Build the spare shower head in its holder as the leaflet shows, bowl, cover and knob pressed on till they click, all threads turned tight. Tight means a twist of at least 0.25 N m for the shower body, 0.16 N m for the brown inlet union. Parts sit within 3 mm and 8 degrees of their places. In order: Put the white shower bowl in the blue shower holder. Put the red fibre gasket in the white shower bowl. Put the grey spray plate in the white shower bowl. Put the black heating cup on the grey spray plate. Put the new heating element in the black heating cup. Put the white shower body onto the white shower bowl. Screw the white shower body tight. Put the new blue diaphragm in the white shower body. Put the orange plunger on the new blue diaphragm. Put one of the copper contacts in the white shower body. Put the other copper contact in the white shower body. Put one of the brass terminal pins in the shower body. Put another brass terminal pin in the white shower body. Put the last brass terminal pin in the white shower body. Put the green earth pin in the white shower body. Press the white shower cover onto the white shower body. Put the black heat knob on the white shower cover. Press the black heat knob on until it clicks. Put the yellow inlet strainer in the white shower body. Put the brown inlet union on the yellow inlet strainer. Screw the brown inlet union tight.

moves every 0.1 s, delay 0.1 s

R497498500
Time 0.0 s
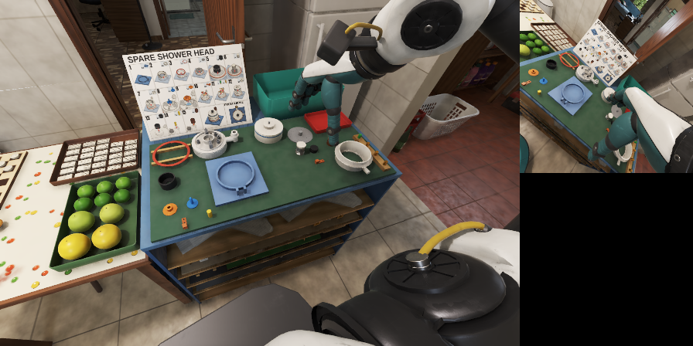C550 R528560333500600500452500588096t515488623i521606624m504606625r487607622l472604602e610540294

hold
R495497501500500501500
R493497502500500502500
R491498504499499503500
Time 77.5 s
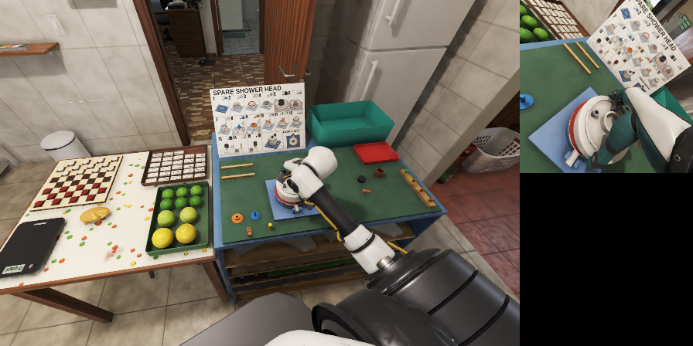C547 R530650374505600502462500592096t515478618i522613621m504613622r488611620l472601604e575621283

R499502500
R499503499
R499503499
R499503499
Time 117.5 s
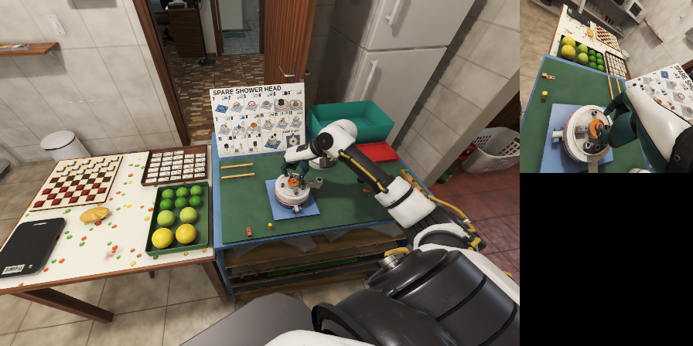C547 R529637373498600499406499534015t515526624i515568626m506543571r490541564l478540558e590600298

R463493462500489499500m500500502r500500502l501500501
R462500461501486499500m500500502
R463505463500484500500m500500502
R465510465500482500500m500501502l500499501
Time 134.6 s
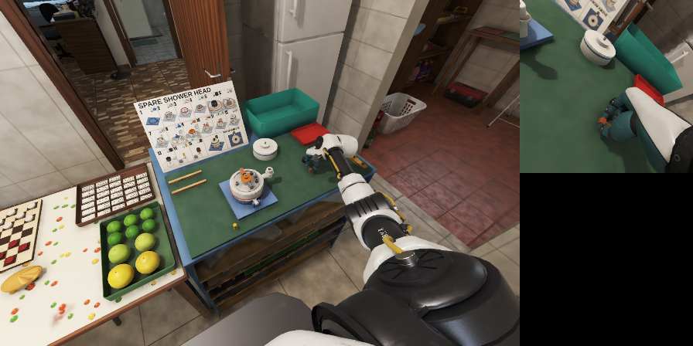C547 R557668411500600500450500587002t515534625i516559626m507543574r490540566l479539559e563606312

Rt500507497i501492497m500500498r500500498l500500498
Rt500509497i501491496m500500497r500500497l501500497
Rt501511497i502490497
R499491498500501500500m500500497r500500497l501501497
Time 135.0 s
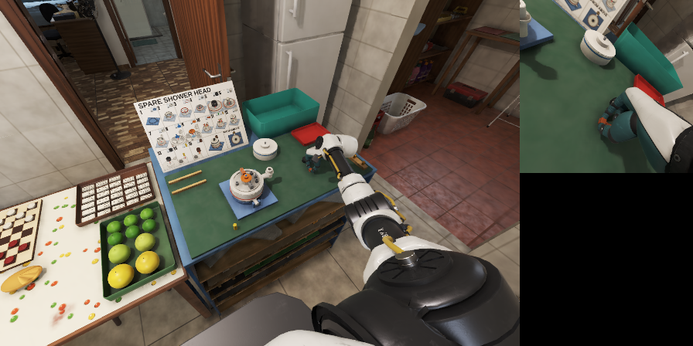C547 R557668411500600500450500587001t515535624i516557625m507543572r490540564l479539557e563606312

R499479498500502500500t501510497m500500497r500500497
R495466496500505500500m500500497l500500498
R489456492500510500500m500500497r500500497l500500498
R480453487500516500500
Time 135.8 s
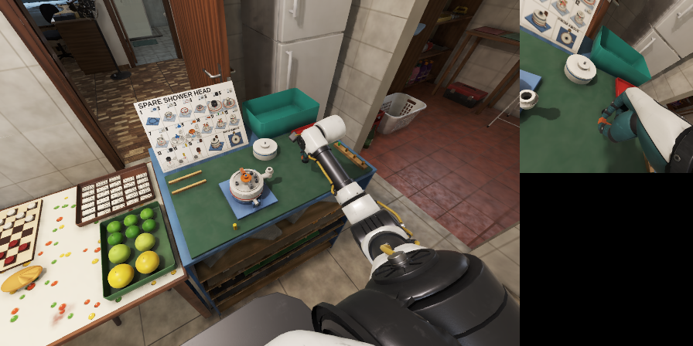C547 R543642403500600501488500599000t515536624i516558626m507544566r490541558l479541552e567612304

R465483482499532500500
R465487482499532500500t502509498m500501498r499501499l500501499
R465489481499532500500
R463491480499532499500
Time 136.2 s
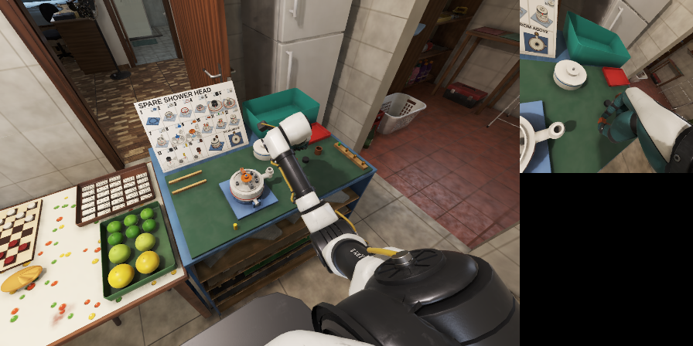C547 R530635397500600500530500595000t516535624i516558626m507544564r490541556l478541551e545620303

R460493479499532499500m500501500r500502499
R455494476499530499500
R450497473499528499500
R448501472499524500500
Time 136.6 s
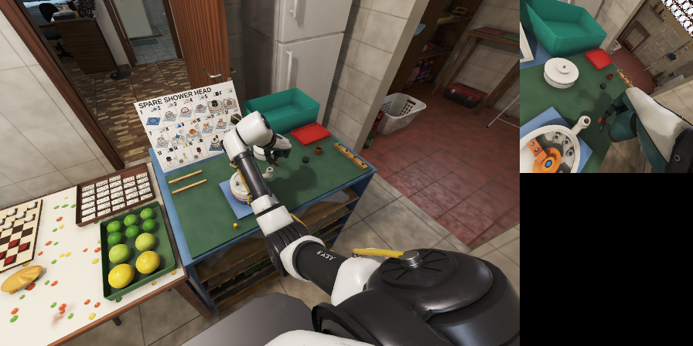C547 R511633387500600500574500567001t516535625i516557626m507545563r490543556l478542551e519619301

R452505474499518500500
R465510480500511500500
R480515488500506500500
R492514494
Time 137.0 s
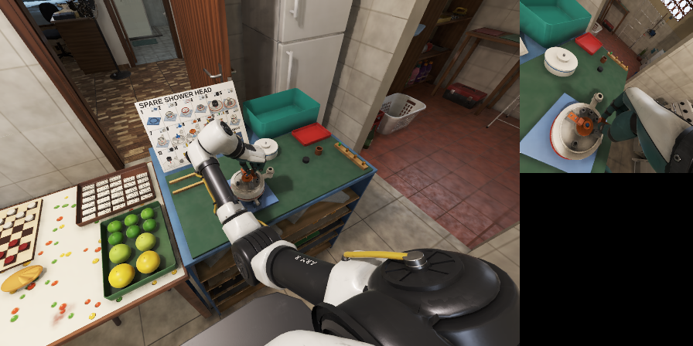C547 R495635378500600500588500548001t516535625i516557626m507545563r490543555l478542551e501614296

R497506497
hold
hold
R499499498500501499500
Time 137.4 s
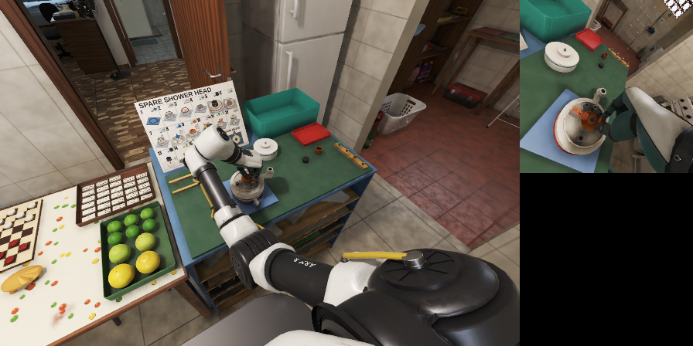C547 R493639376500600500589500546001t516535625i516557626m507545563r490543555l478542551e500615294

R498500498
R498501498501501499500
hold
R500500498501500499500
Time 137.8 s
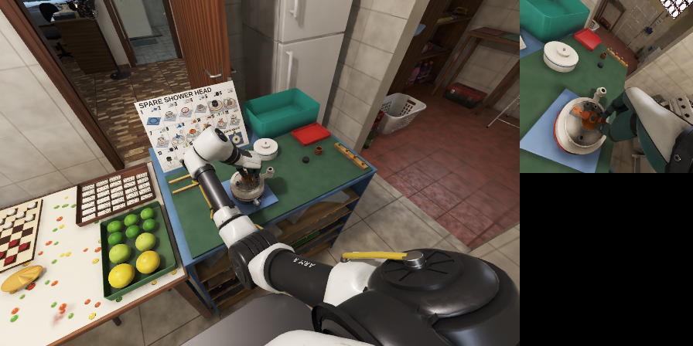C547 R492640376501600501589499545001t516535625i516557626m507545563r490543555l478542551e500615294

hold
hold
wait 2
R500499498
R500500498
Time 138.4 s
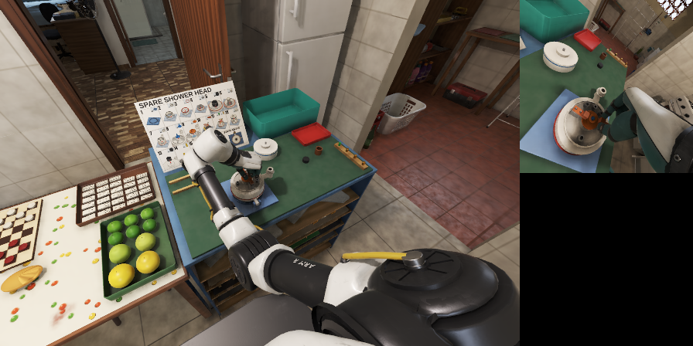C547 R492641376502600501589498545001t516535625i516557626m507545563r490543555l478542551e500615293

R500501499
R500501499
R500501499
R499501498
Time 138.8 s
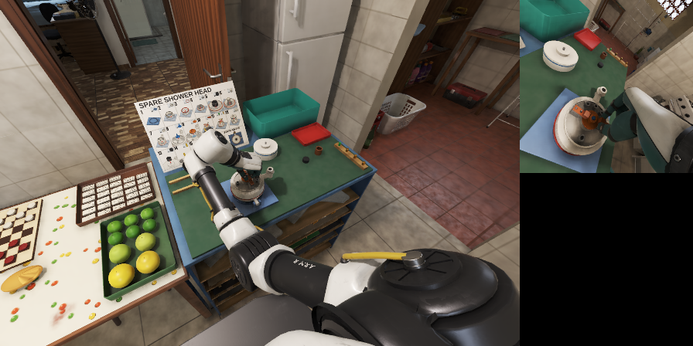C547 R492642376502600501589498545001t516535625i516557626m507545563r490543555l478542551e500615293

R499501498
R500501499
R500501499
R500501499
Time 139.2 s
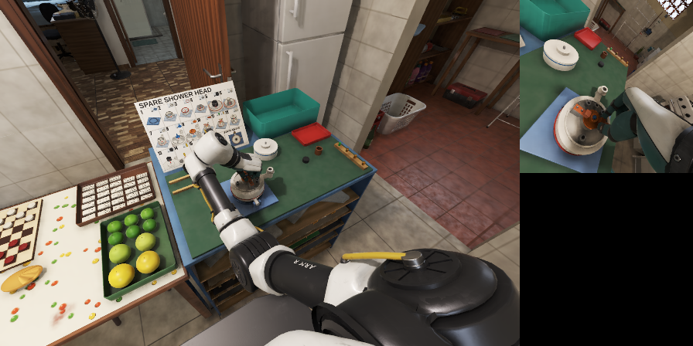C547 R493643376502600501589498545001t516535625i516557626m507545563r490543555l478542551e500615293

hold
hold
hold
R499498498504500502500
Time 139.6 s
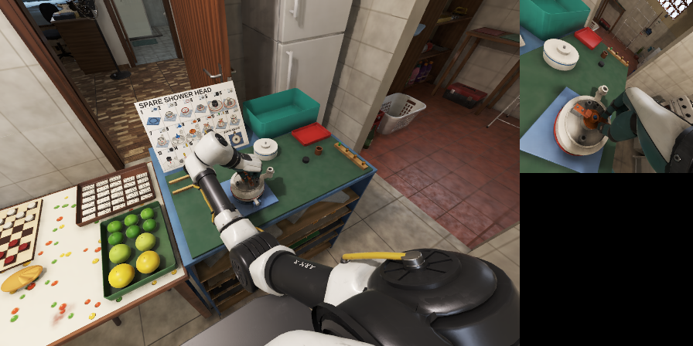C547 R493643376502600501589498545001t516535625i516557626m507545563r490543555l478542551e500616293

R500497498507500504500
R500497498505500503500
hold
hold
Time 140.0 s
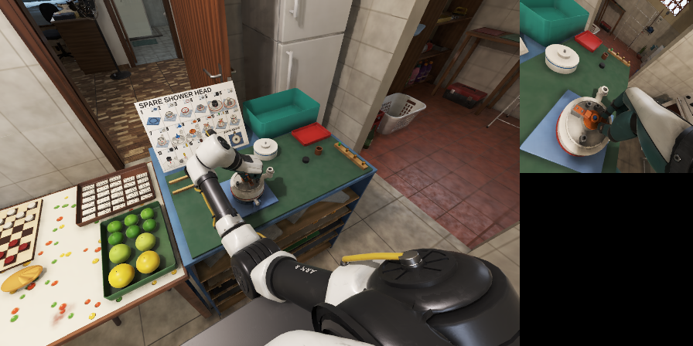C547 R492643376498600507589498545001t516535625i516557626m507545563r490543555l478542551e501618290

hold
hold
hold
R499499500501500500500
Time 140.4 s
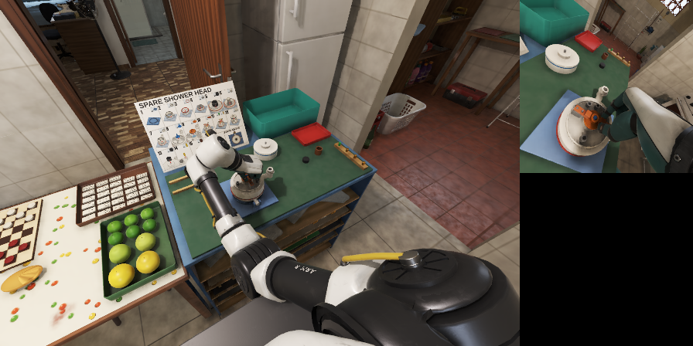C547 R492643376498600507589498545001t516535625i516557626m507545563r490543555l478542551e501617290

hold
hold
hold
Rt501505499i500495499
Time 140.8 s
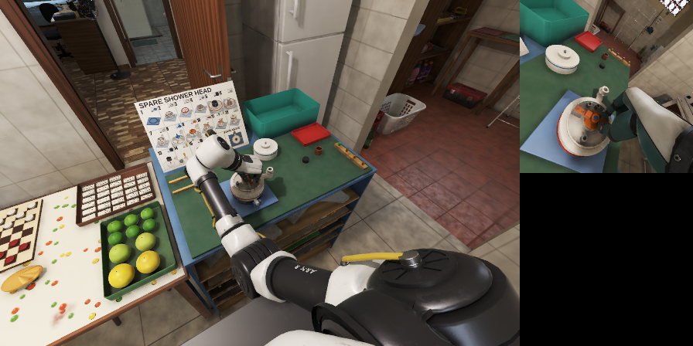C547 R492643377498600508589498545001t515535625i516557626m507545563r490543555l478542551e501618290

Rt501500500i500499500
Rt500498500i500502500
R500498499t500496500i500504500
Rt500493499i499508499m500500502r500499502l500499501
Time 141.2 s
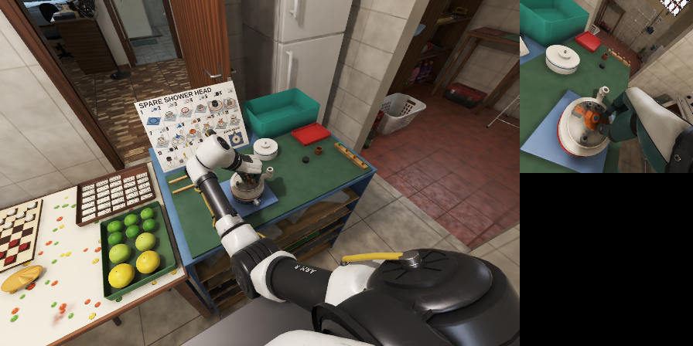C547 R492643377498600508589498545004t515533625i516559626m507545563r490543555l478542551e501617290

Rm500498506r500496504l501497503
Rt500497499i499504499m500499504r500499505l500499504
Rm499499507r500499503l500499503
R499496498t500501500i500499500m499500505r500500506l500500506
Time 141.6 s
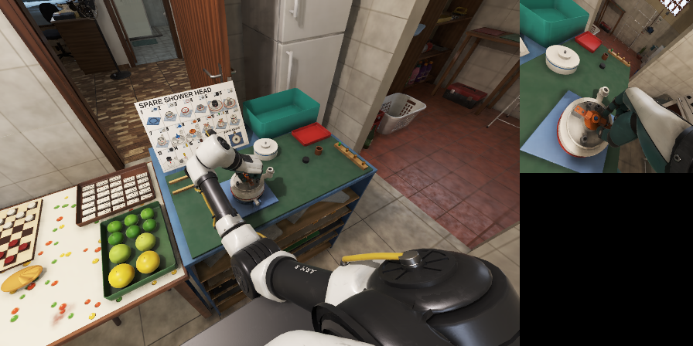C547 R492643377498600508589498545012t515528624i515566625m507544568r490541560l478540554e501618290

R499492498m500500505
R500487499m500500502r500499505l501499504
R500483499m500500502r500500502l501500501
R500484499l501500501
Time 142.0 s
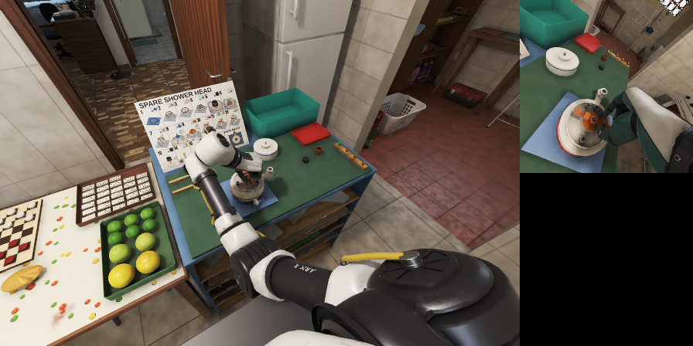C547 R492640377498600508589498545011t515528624i515565626m506544573r490540565l478539559e500617291

hold
Rm500500501
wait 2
Rt500499501i500502501m500500501
Rt499491502i500512502m499501511
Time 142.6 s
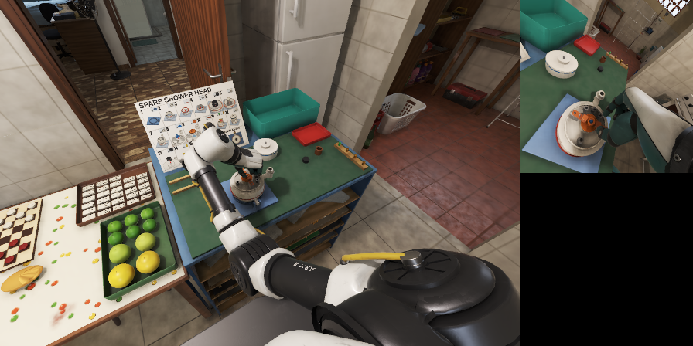C547 R492637377498600508589498545011t515528624i515565626m506543574r490540566l479539560e500616291

Rt499476502i501525502m498511532
Rt500466499i504533499m498540547
Rt501468497i508529497m498561539
Rm502547519
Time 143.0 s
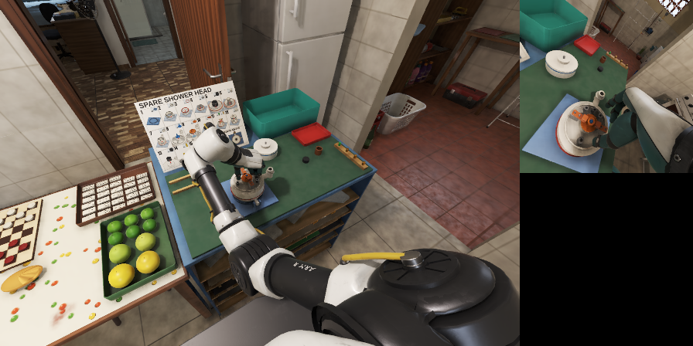C547 R492637377498600508589498545062t514502626i517594627m504564616r490540566l479539560e500616291

Rm503529503
Rm502510499
hold
hold
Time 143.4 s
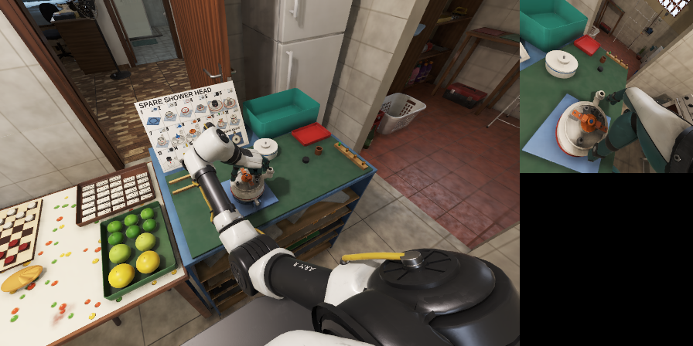C547 R492637377498600508589498545096t515488623i523604625m506605625r490540566l479539560e500616291

Rm500501500
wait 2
R507493499t500516501i500489500m500487500
R517489499
R532493500500501500500t500514501i500489500m500488500
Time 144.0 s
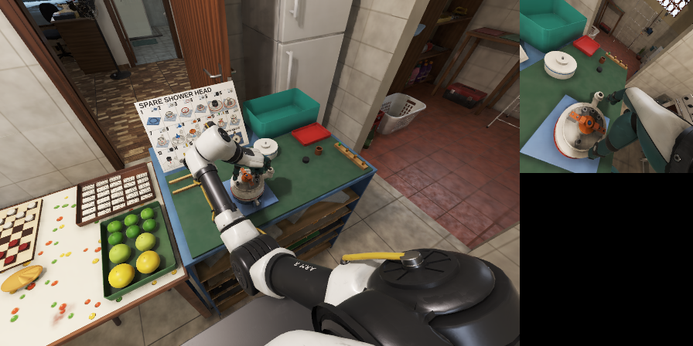C547 R495636377498600508589498545089t515495624i523598626m506600625r490540566l479539560e501616292

R544501501t500511500i501490500m500488500
R551505501499501499500t500514500i501488500m500488500
R552506501499502499500t500513500i500488500m500488500
R552506501499502500500t500511500i500489500m500488500
